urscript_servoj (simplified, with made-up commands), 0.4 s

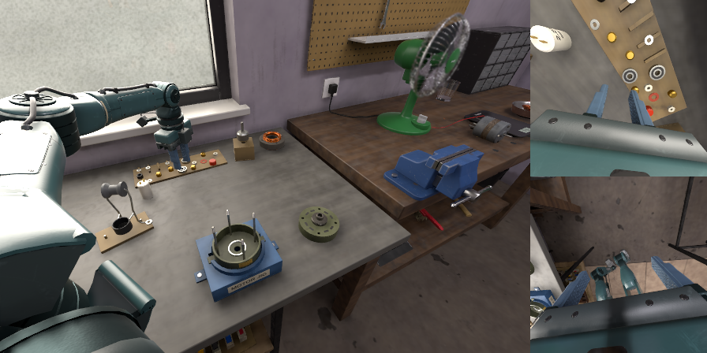R joints 108 65 -84 122 -71 105 -98, 351 -261 233, 1 0 -100, -37 -93 0, 110. L joints 96 67 -109 54 100 -80 -89, 468 603 62, 0 0 -100, 96 27 0, 37. Torso joints 385. Base. Camera 101 48 476, 66 44 -61, 55 -83 0
right: servoj([1.8897, 1.1375, -1.4631, 2.1376, -1.2414, 1.8247, -1.7085])
right: rq_move(0)
left: servoj([1.6676, 1.1761, -1.8999, 0.9360, 1.7451, -1.3989, -1.5596])
left: rq_move(168)
set_torso([0.385])
set_base([0.000, 0.000, 0.0000])

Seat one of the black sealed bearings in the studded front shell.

right: servoj([1.8893, 1.1381, -1.4632, 2.1385, -1.2418, 1.8244, -1.7085])
left: servoj([1.5822, 1.0656, -1.8730, 0.6711, 1.8057, -1.3926, -1.7155])
